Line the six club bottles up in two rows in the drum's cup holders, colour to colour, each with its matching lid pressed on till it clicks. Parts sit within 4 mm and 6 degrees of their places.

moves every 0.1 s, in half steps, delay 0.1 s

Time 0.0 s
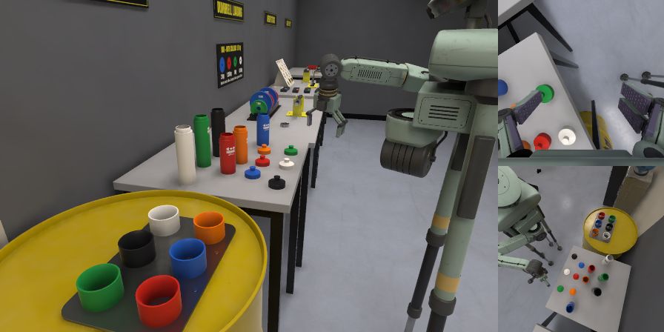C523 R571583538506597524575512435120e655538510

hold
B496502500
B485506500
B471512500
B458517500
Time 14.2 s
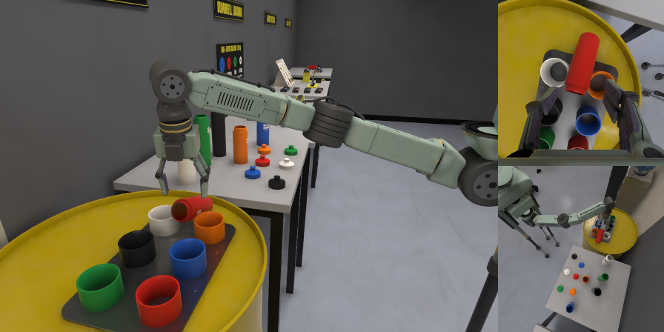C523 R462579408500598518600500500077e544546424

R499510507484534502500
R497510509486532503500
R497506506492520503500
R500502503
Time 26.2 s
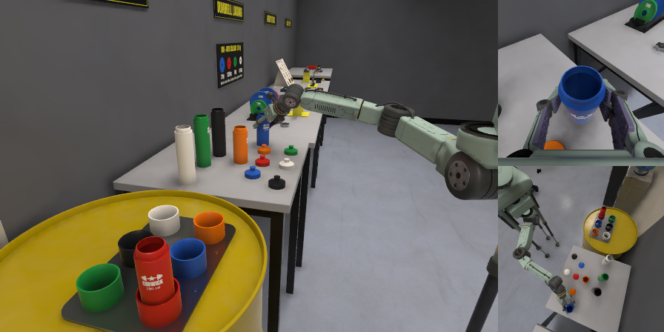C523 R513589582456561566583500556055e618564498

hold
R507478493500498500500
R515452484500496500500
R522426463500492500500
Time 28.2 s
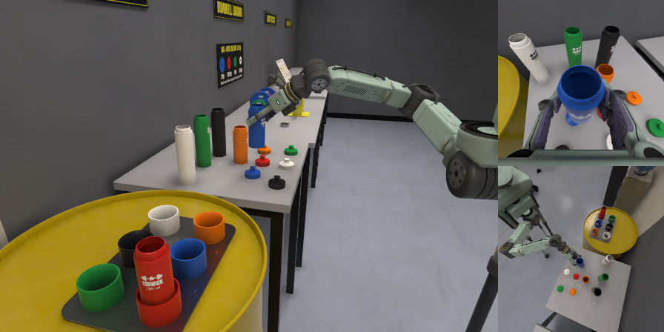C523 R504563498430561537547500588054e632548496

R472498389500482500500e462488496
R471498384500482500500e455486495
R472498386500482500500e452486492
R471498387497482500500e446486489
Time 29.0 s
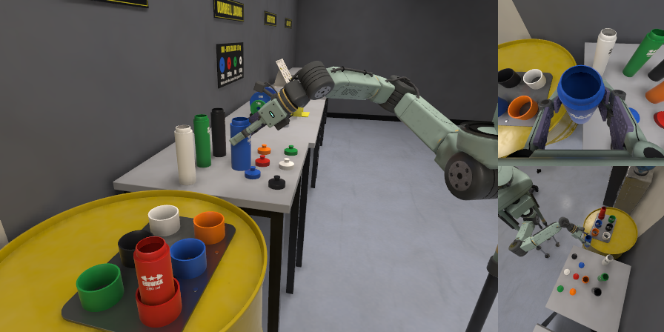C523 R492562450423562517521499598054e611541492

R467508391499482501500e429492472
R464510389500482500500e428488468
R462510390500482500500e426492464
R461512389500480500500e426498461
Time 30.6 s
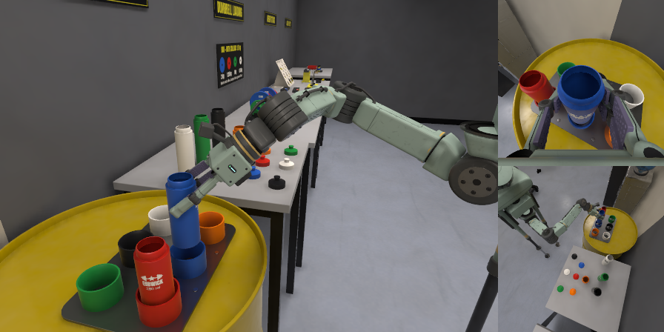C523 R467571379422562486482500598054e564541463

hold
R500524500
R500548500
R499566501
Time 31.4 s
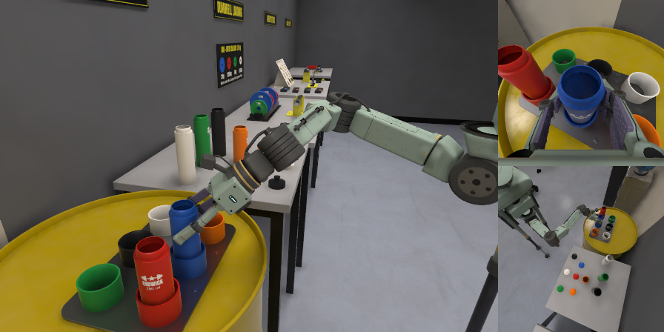C523 R467586379422561486482500598054e562549465

hold
hold
R500502500500500500510
hold
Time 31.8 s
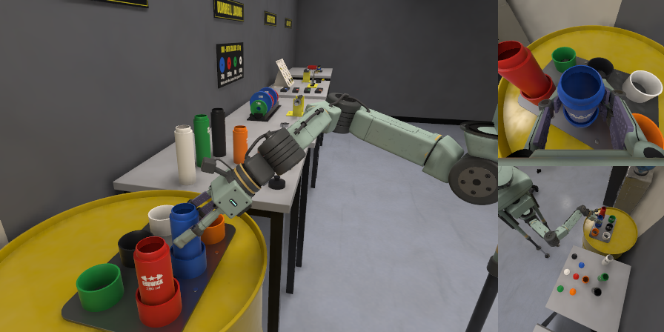C523 R467587379422561486482500598054e562549465

hold
hold
R504498501500500500514
R521496507
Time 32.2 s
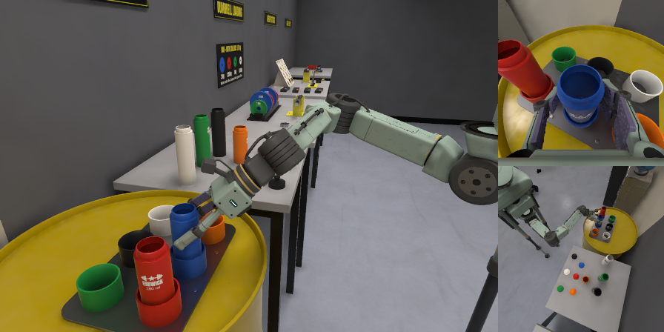C523 R467588379422561486482500598065e562549465

R544490518500502500500
R560484542500510500500
R566482565500516500500
R560482587501520499500
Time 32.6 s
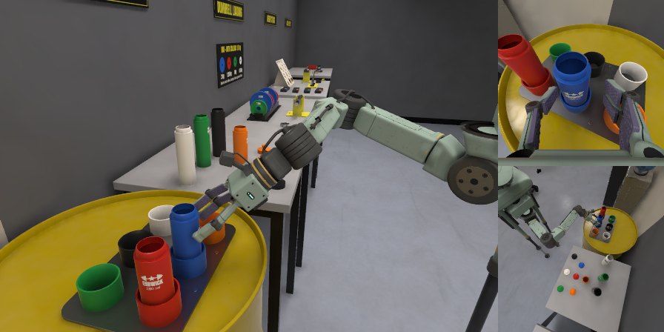C523 R477585385422561489487500599078e567548469

R546482599500520497500e571480550
R533484609500520497500e574484547
R525484612500520500500e574492545
R518486613500520500500e570496538
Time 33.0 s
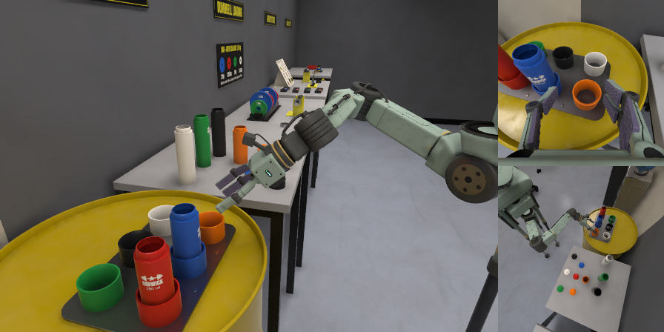C523 R486582406421562501501500600078e582544480

R514486612501520499500
R511486612501520499500
R509486610500520500500
R511486614499522499500
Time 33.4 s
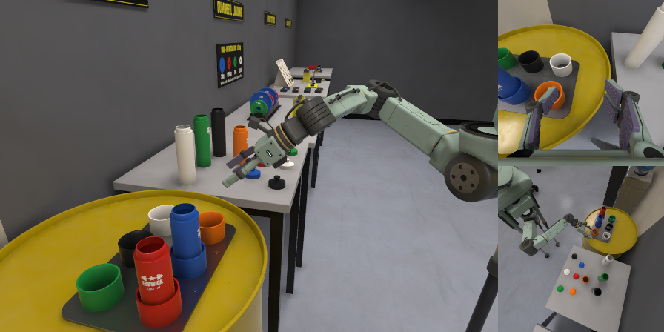C523 R489579430422562512515500599078e596544488

R511488612500520497500
R511486612501520499500e551498514
R509486610500520500500e548496511
R509486610500520500500e547496510
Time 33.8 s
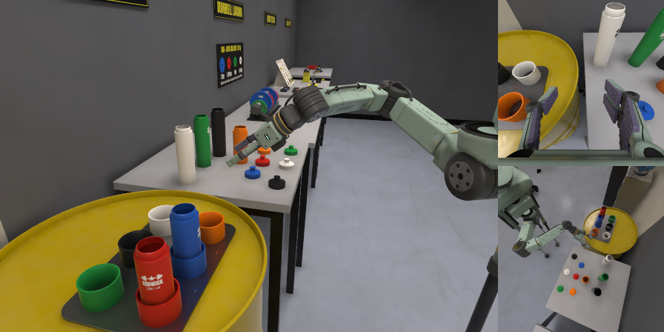C523 R491576454426563523530500596078e608545492

R511488609500520500500
R512486610500520500500
R511486609500520500500
R509486610501520499500
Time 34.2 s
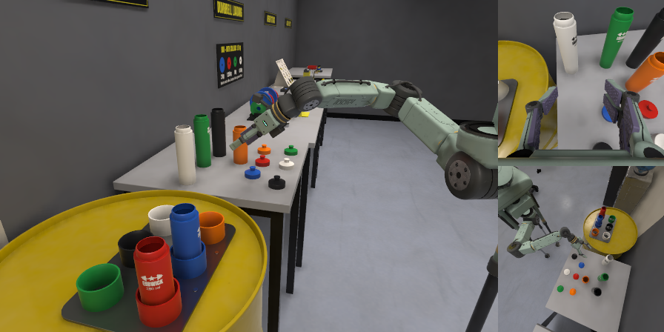C523 R493573478430563533543501590078e617545494

R511486612501520499500e518496501
R511486609500520500500e517494500
R512486610500520500500e511496500
R511486609500520500500e506500500
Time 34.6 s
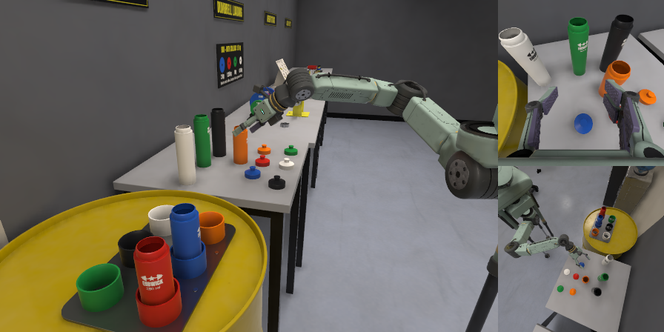C523 R495570502436564543556500583078e622545495

R509486602501520501500
R508490578501514501500
R506492557501508499500
R503496528
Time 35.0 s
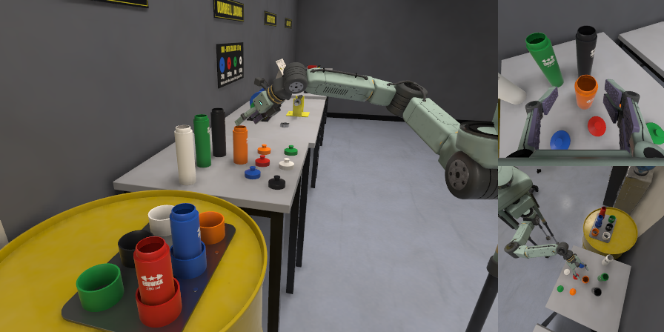C523 R497568520441564550565500576078e622546495

hold
R500500500
hold
R499502501
R492514506
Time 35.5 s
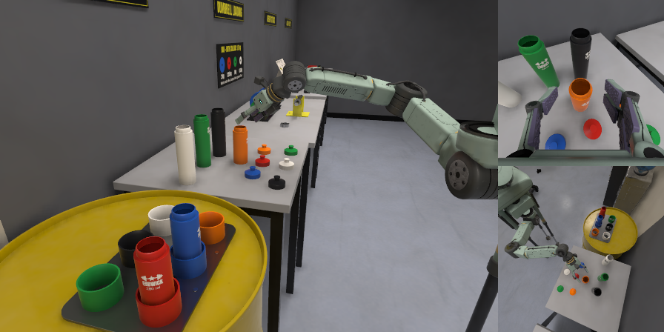C523 R498567523442564551565500576078e622546495

R482530513
R472552523
R469568526e476530504
R476570521
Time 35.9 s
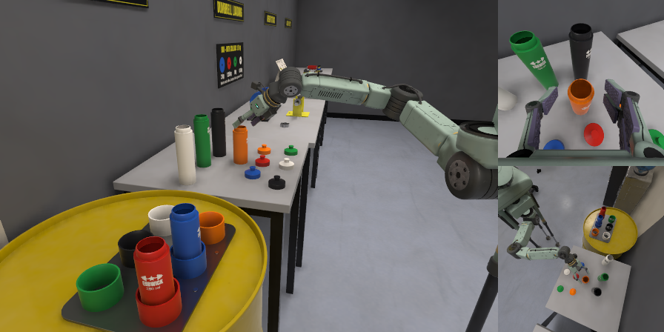C523 R494573526442564551566500576078e619549495

R485566516501500501462
R490552507
R496536501
R500518500
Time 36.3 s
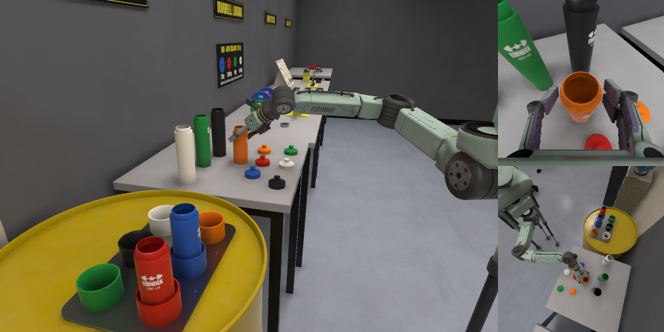C523 R490587530442563551565500576072e616556496

hold
hold
hold
hold
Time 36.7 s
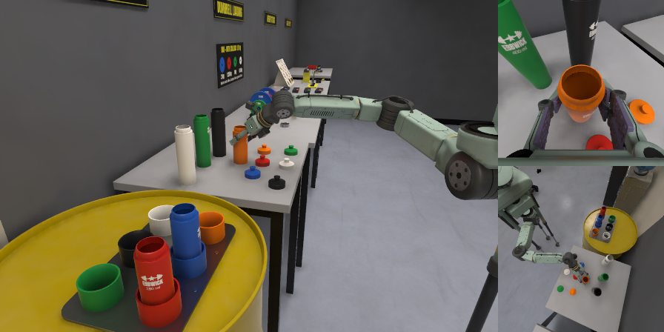C523 R490589530442563551565499576054e616557497

hold
R497484483
R495466465500498500500
R492448439500492500500
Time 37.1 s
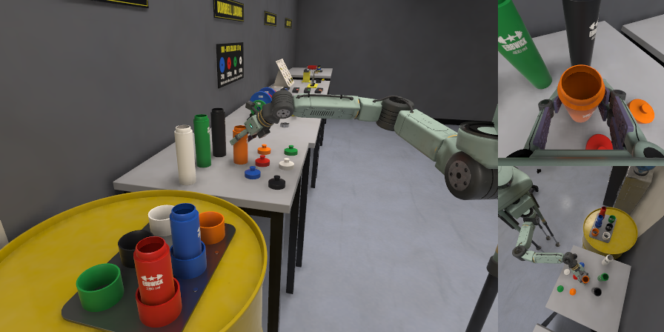C523 R490588529442563551565500576054e616557497

R489442419500484500500e501464493
R488444407499482499500e500462492
R488450401499480499500e494470492
R486460397500480500500e490478493
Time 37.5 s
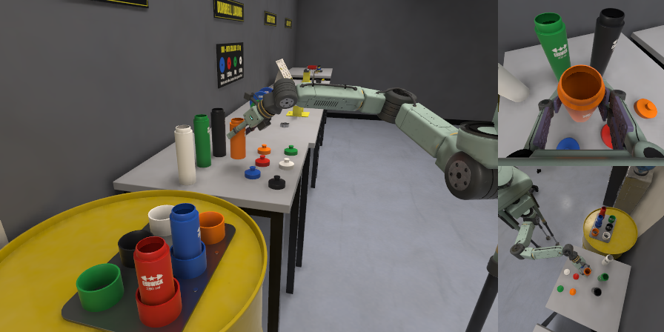C523 R488577513437563545558499581054e615550495

R485470395500480500500e487482493
R484476391499480501500e483482492
R484482388499480501500
R485488393500482500500
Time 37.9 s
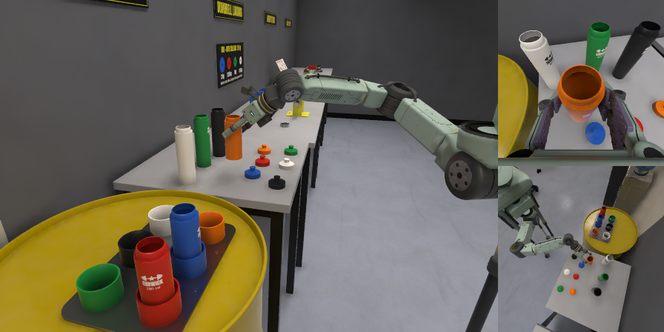C523 R485570493432563537547499588054e613546493

R486494391499480499500
R486496391499480499500e467488488
R485496387500480500500e465486485
R485498390500482500500e460488483
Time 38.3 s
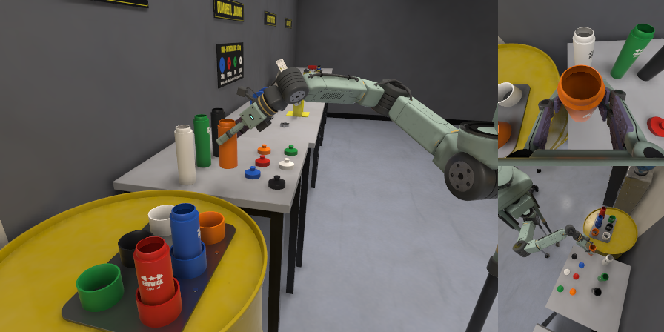C523 R482568467427564525533500594054e606543491

R485500390500480500500e457492483
R485500387500480500500e455492481
R485502393500480500500e453496479
R486504391500480500500e450498476
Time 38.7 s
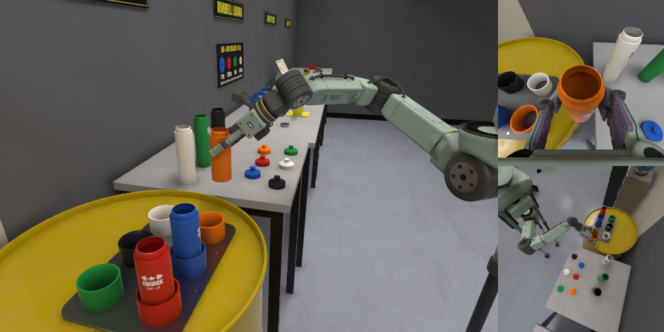C523 R479568443424563515519499598054e597541487

R486506391499480501500e449496472
R486510391499482501500
R486512400500482500500
R489510422500488500500
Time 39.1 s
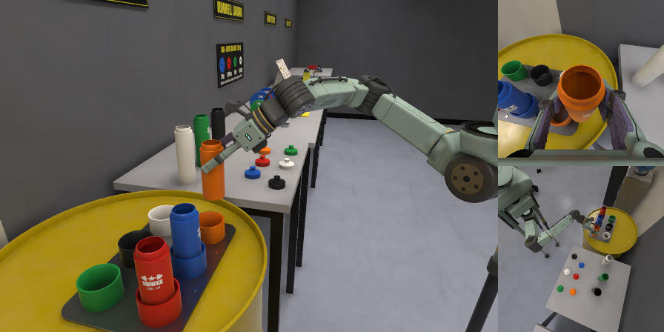C523 R476569423423563506507500600054e586540481

R492508448499494499500
R496504473
R499502490500498500500
hold
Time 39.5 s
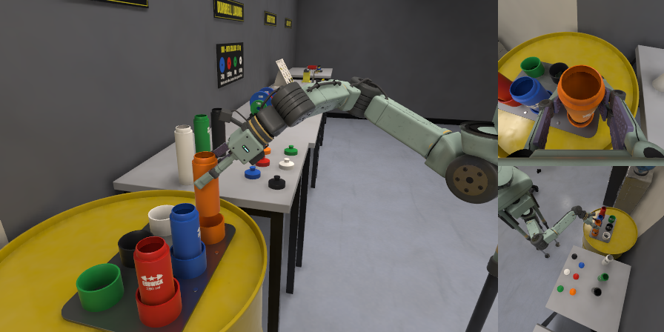C523 R474571407423564500500500600054e579541477

R501500501
hold
hold
R501524501
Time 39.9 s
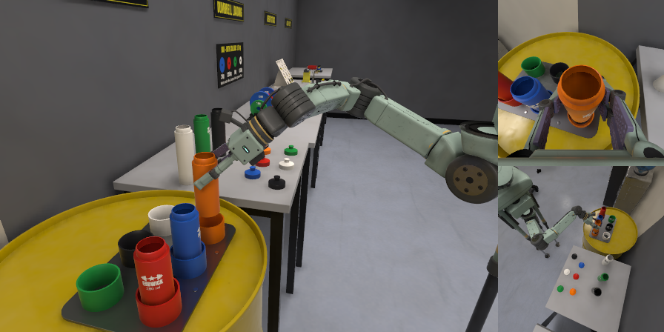C523 R474571407423564499499500600054e579541477

R501548501
R501566501e497526509
R501568501e496526507
R500554500e494522503
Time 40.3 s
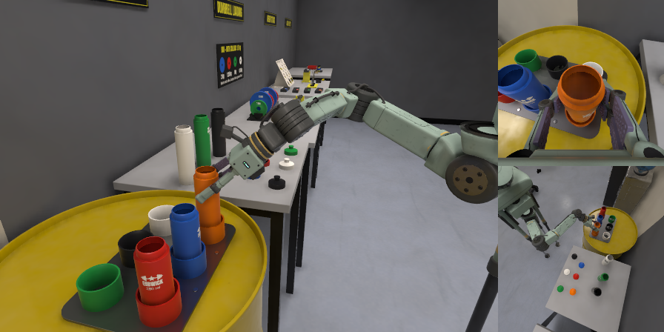C523 R475581407423563499499500600054e578544478

R500534500
R500518500
hold
R500502500
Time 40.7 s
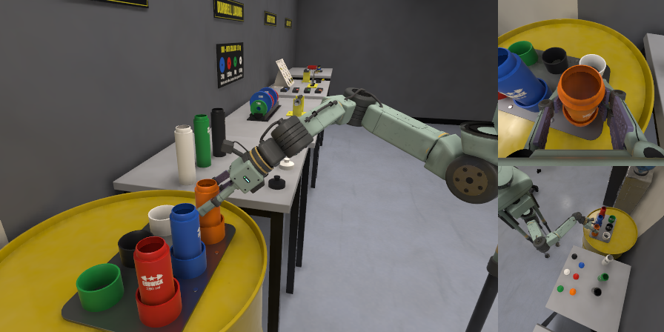C523 R474588407423563499499500600054e578548479

hold
R500502500500500500510
hold
hold
hold
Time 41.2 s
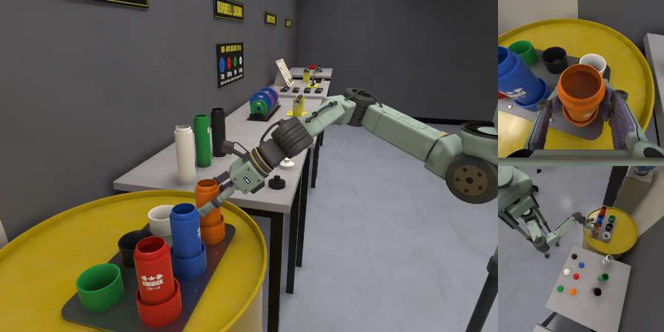C523 R475588407423563499499499600061e578548479

R503498500500500500514
R521494504
R544486510500502500500
R562476528500508500500
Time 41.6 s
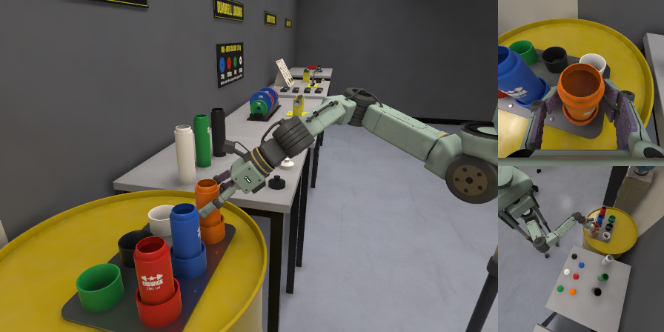C523 R476587407423563499499500600074e579548479

R568470550500512500500
R556470574500514500500
R539470592500516500500
R521472604500518500500e574490528
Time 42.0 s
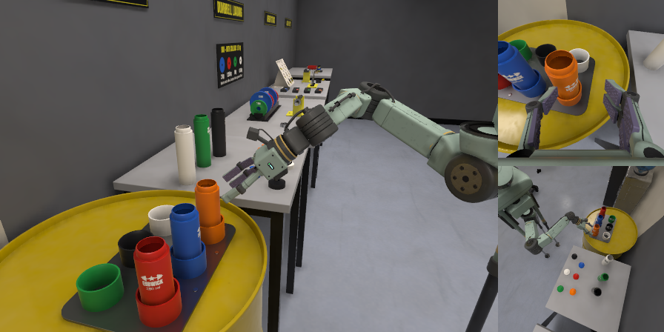C523 R489582417422563505506500600078e592545486

R507472607500516500500e564492521
R495474608500516500500e551498517
R490476608500516503500e544500512
R485480603501516501500e533504510
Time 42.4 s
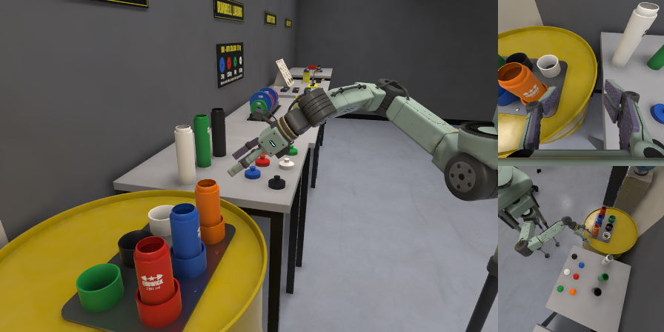C523 R491576440423563514518500598078e606544491

R485480606501518501500e526506508
R485480606500518500500e520502505
R485478606501516501500e518500504
R484478608501516501500e514500503
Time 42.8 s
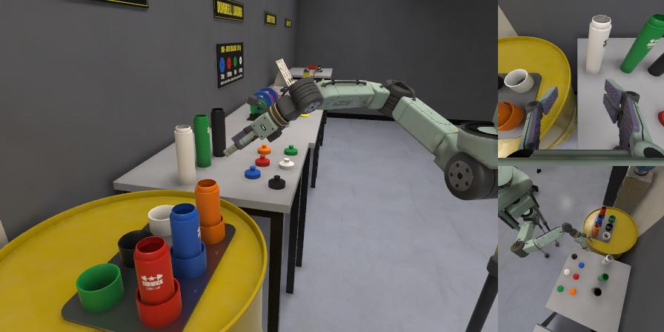C523 R488571462425562524530500595078e612545493

R484478608501516501500e507500501
R485478606501516501500e503498500
R484478608501518501500
R484478608500518503500
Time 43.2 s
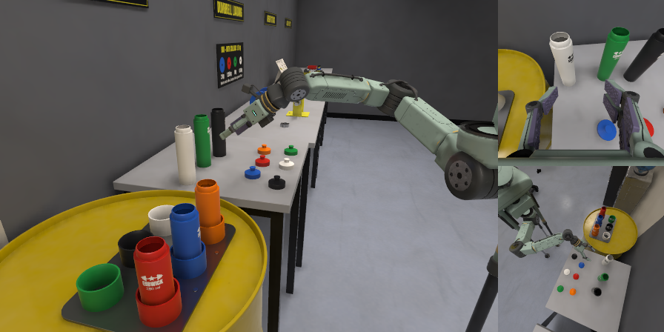C523 R485567485428561532541500591078e613545493

R484478602500516503500
R484478602501516501500
R482476603501516501500e476496493
R482476606503516503500e470492490
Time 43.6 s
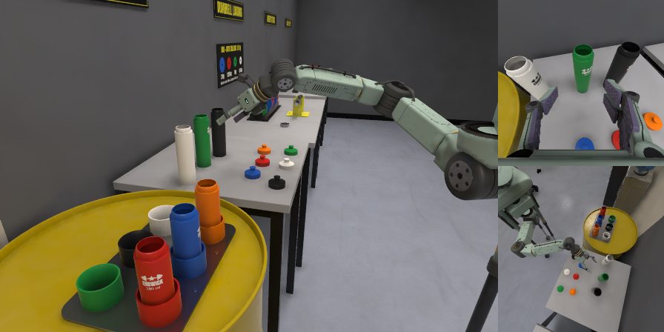C523 R482563505431561540550500586078e610545493

R482476603503516503500
R482476601501516501500
R484478593501516501500
R486484576501512501500
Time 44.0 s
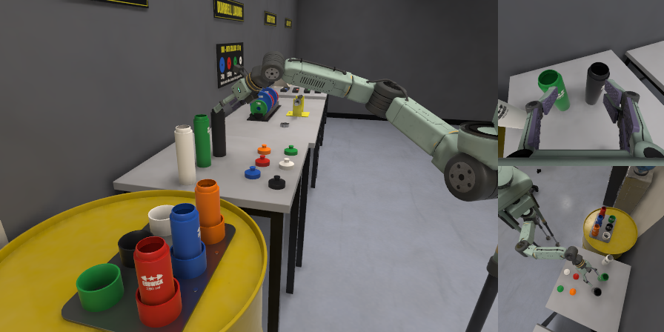C523 R477557530437560548561500579078e603545490

R489488554
R493492524501502501500
hold
R499500499
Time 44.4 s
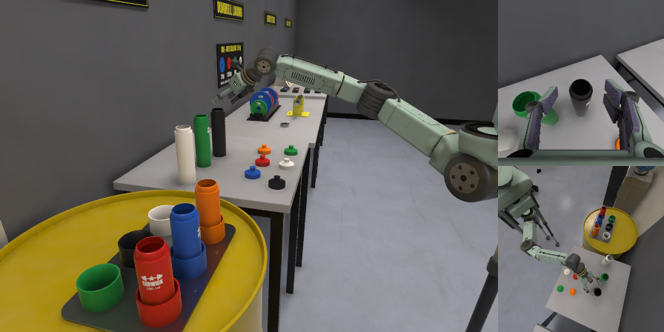C523 R475554542439560552565501576078e596545488

hold
R499504501
R490514507
R480530514
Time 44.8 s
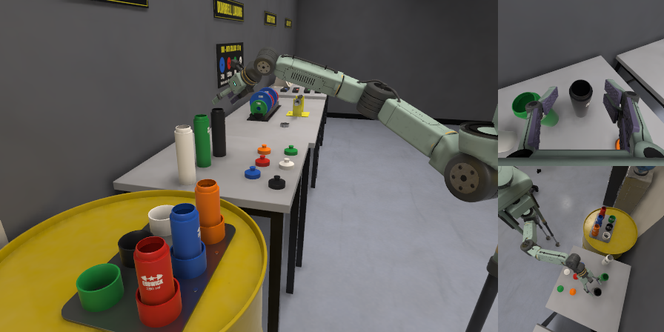C523 R475554542439560552565500576078e596545488

R472552523e474522495
R469566526
R476570521
R483566514501500501462
